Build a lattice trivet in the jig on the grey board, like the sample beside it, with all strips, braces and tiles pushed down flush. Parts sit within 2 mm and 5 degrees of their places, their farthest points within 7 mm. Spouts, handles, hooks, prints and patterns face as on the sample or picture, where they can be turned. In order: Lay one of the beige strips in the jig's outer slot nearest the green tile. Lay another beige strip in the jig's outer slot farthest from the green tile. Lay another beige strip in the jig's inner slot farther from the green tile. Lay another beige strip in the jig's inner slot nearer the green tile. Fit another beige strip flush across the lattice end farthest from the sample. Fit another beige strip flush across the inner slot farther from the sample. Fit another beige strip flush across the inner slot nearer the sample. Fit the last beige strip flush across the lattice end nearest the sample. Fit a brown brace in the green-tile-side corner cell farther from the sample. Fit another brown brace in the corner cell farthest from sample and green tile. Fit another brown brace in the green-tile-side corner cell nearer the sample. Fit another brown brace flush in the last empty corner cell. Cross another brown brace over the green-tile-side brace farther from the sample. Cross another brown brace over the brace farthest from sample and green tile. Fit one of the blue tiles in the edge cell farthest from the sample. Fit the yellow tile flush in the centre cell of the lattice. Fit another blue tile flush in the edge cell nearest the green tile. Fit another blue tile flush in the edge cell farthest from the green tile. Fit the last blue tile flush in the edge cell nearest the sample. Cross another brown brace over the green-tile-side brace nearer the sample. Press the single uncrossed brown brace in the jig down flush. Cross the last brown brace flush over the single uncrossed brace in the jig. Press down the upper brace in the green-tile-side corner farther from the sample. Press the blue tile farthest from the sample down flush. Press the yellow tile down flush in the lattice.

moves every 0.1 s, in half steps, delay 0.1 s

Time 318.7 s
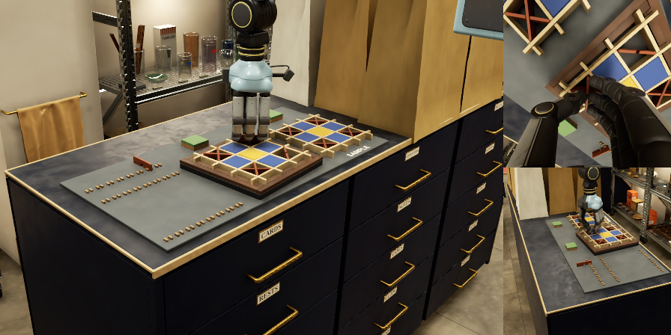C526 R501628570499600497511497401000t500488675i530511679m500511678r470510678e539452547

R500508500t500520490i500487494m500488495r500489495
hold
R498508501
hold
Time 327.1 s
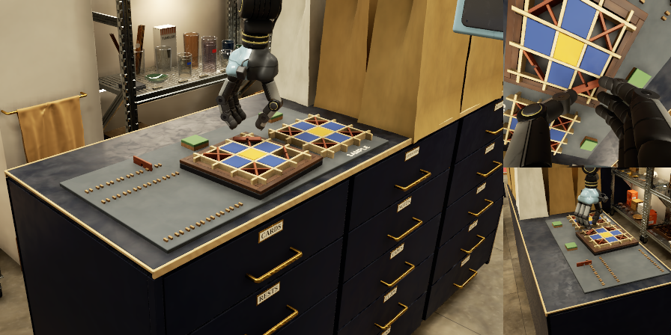C526 R502620571495600503411494545036t500470676i530528678m500529678r470528678e527446525

R499498498501566502500e474508457
R499498498501566502500
R499498498501566502500
R500498500503566501500
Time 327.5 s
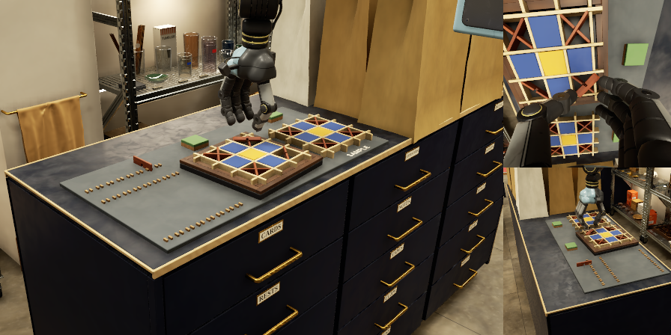C526 R502620571496600505442493581036t500470676i530528678m500529678r470528678e521448517

R500498500503566501500e468522442
R499500498503560501500
R497498499503552501500
R498498501500540500500
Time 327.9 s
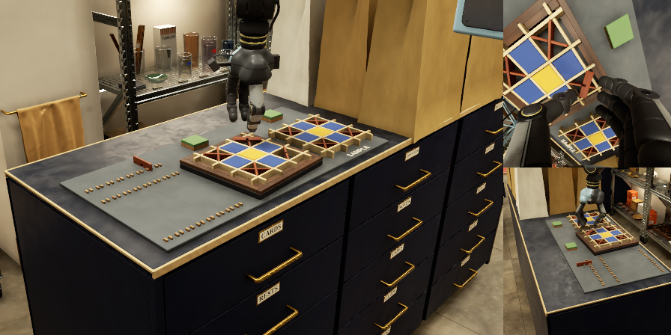C526 R501619571498600508481491598036t500470676i530528678m500529678r470528678e516452506

R501500502500528500500
R500500500500514500500
hold
hold
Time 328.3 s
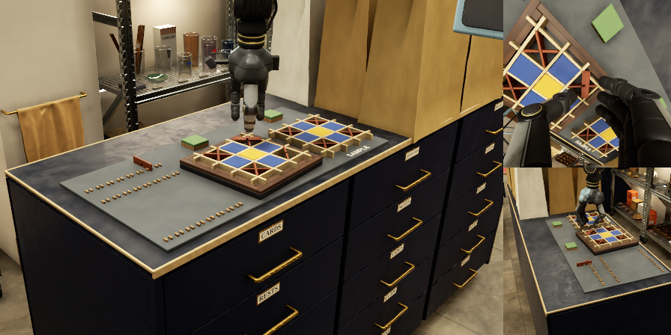C526 R501619571499600508494492599036t500470676i530528678m500529678r470528678e514453503

R501500502500500500500
Ri500501500r500501500
Rt500491504i500513503m500508503r500513503
Rt500470507i500545504m500528505r500545504
Rt500451504i500577491m500543503r500577490
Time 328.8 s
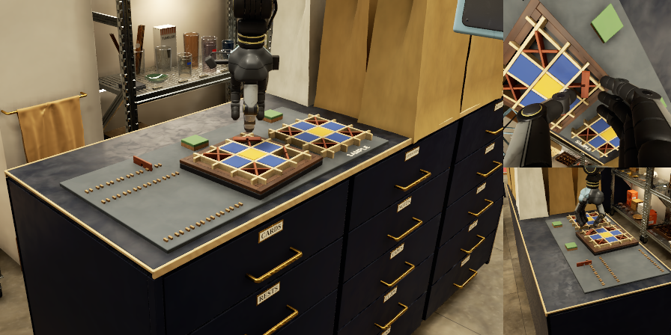C526 R501619571499600508494492599054t500461679i530544682m500538682r470544682e514453503

Rt500447497i500572482m500551497r500572482
Rt500464495m500537495
Ri500519488m500520495r500519488
Rt500489496i500514489r500514489
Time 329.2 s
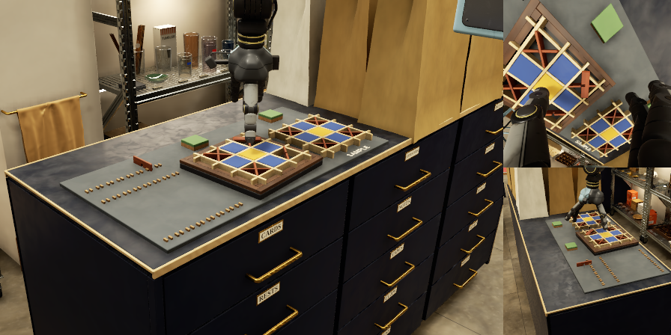C526 R501619571499600508494492599152t500412678i530614665m500588679r470615665e514453503

Rt500494497
Rt500499498m500499499
Rt500504499m500495500
Rt500508500m500492500
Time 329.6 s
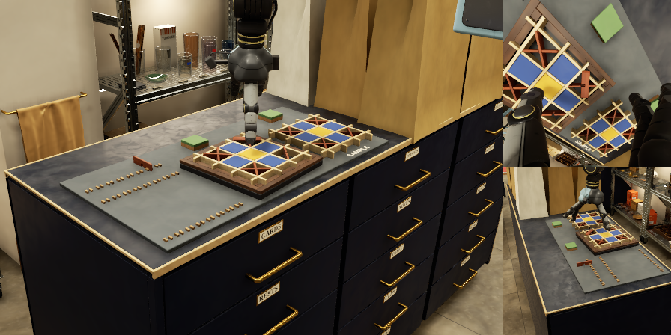C526 R501619571499600508494492599152t500409676i530624658m500589678r470624657e514453503

Rt500510500m500491500
Rt500511500m500490500
Rt500509500m500490500
Rt500507500m500490500
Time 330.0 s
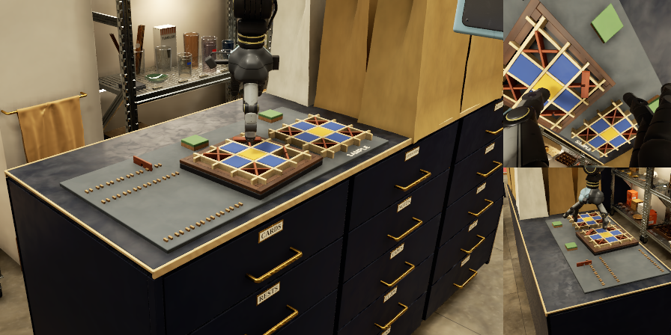C526 R501619571499600508494492599133t500421677i530624657m500576678r470625657e514453503

Rt500506499m500489499
Rt500506499m500489500
Rt500507499m500489500
Rt500508499m500489500
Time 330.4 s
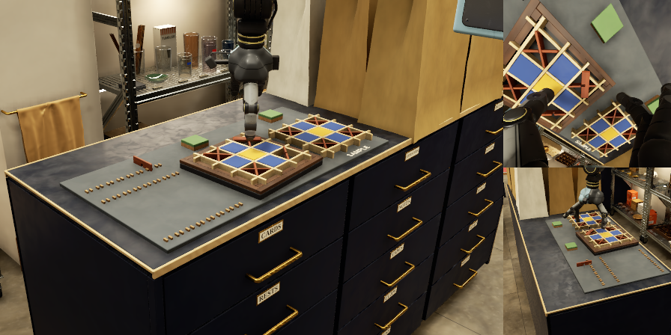C526 R501619571499600508494492599109t500429676i530624657m500562678r470625657e514453503

Rt500508500m500488500
Rt500508500m500488500
Rt500509500m500488495
Rt500509500m500489490
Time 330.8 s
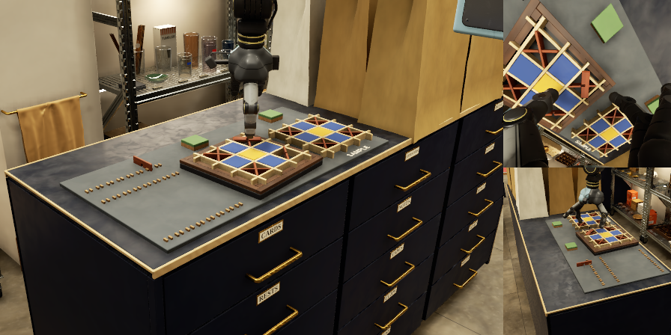C526 R501619571499600508494492599086t500438676i530624657m500547677r470625657e514453503

Rt500510500m500489486
Rt500509500m500490487
Rt500509498m500490492
Rt500510493m500490496
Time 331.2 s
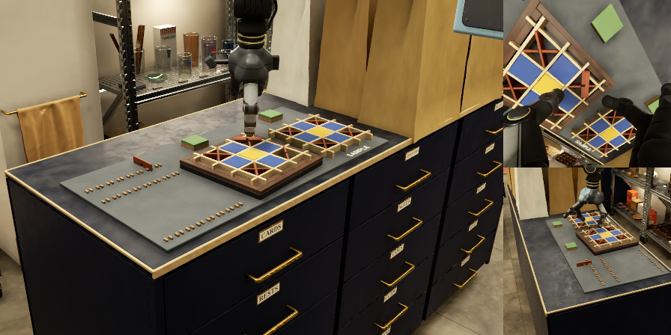C526 R501619571499600508494492599061t500448676i530624657m500533661r470625657e514453503

Rt500511488m500494499
Rt500511484m500496499
Rt500510488m500498500
Rt500509493
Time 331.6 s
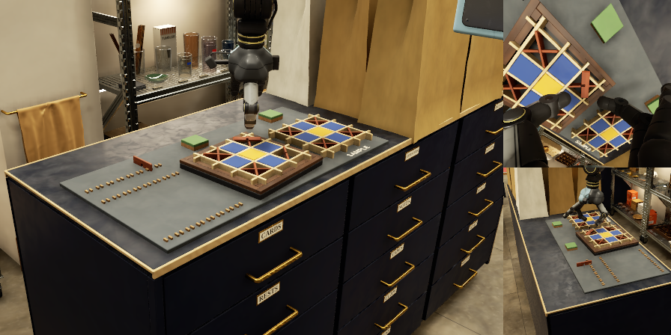C526 R501619571499600508494492599040t500463660i530624657m500526660r470625657e514453503

Rt500507498
Rt500506500
Rt500497503i500499501m500494498r500498502
Rt500503501i500501500m500500499r500501500
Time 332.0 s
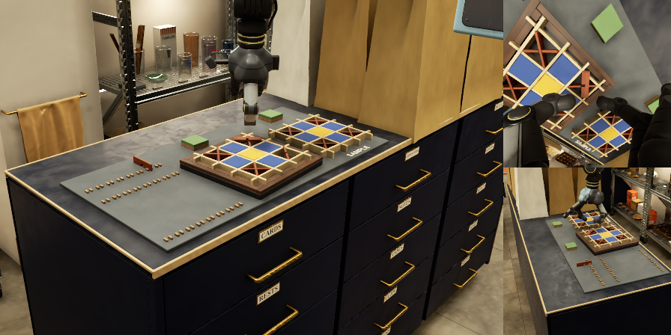C526 R501619571499600508494492599032t500470658i530624657m500525660r470624657e514453503

Rm500501500
hold
hold
hold
hold
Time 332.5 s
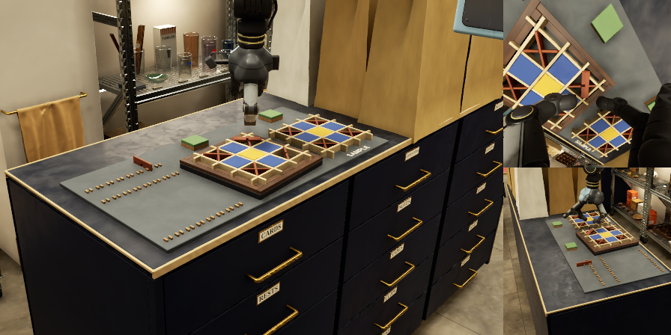C526 R501619571499600508494492599030t500472658i530624658m500525660r470624657e514453503

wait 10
R500502500
R500506500
R500512500
R500516500
R500518500
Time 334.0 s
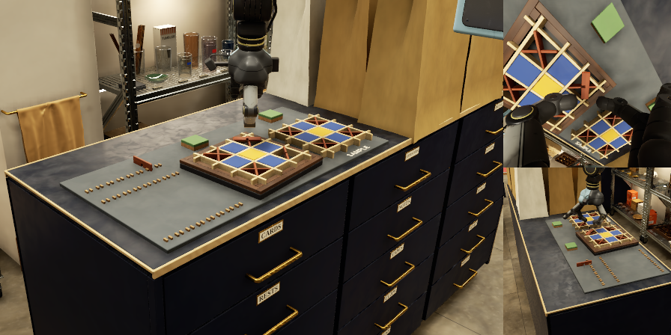C526 R501621571499600508494492599030t500472658i530624658m500525660r470624657e514455504

R502518499
R502518499
R500518500
R500516500
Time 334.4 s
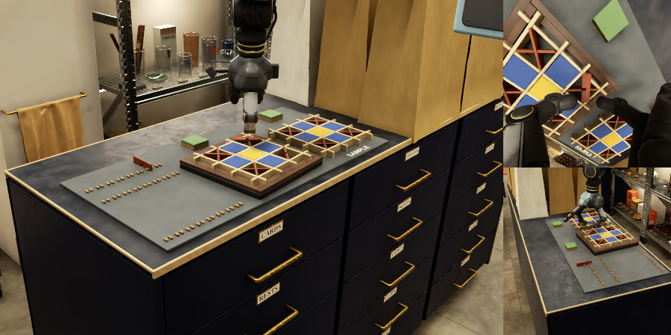C526 R501625571499600508494492599030t500472658i530624658m500525660r470624657e514458506

R500516500e495516498
R500516500e495516498
R500512500e496514502
Re500500500
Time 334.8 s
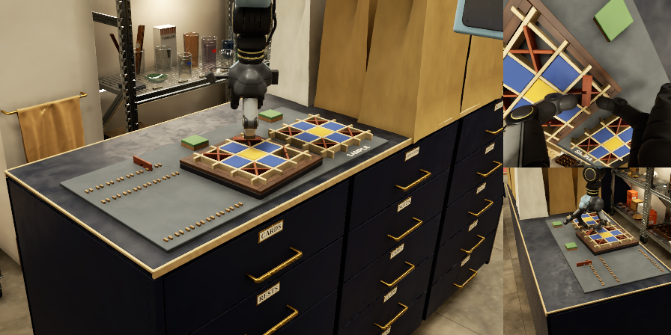C526 R501628571499600508494492599030t500472658i530624658m500525660r470624657e513460506

hold
hold
R500500500
R500504500
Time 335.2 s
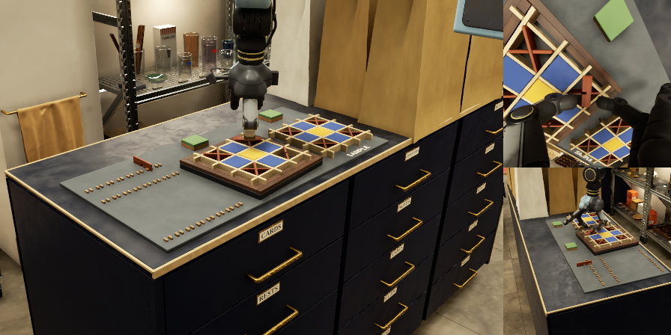C526 R501628571499600508494492599030t500472658i530624658m500525660r470624657e513461506

R500510500
R500512500
R500512500
R501512502
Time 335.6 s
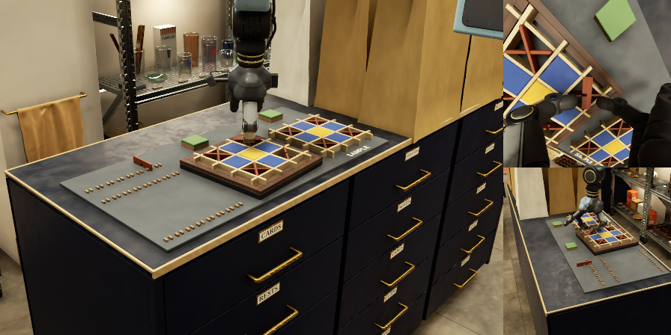C526 R501630571499600508494492599030t500472658i530624658m500525660r470624657e512462506

R501510502
R500508500
R500508500
R500508500
